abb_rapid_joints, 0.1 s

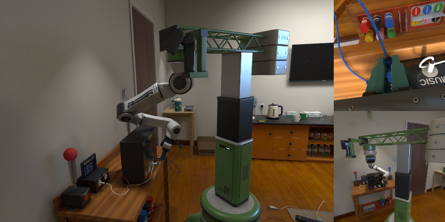R joints 47 67 131 122 -33 -90 -143, 298 -263 809, 27 -27 -92, 70 72 0, 13. Torso joints 519. Base. Camera 940 788 1376, -54 -82 -20, -83 55 -3
MoveAbsJ [47.5,67.4,130.7,122.3,-33.3,-90.0,-143.1], vmax, fine, tool0;
g_MoveTo 12.8;
Set_torso [519.5];
Set_base [0.0,0.0,0.0];

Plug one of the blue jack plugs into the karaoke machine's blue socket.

MoveAbsJ [47.1,67.8,130.4,121.9,-33.8,-89.5,-142.5], vmax, fine, tool0;
g_MoveTo 0.0;
Set_base [0.1,0.0,0.0];
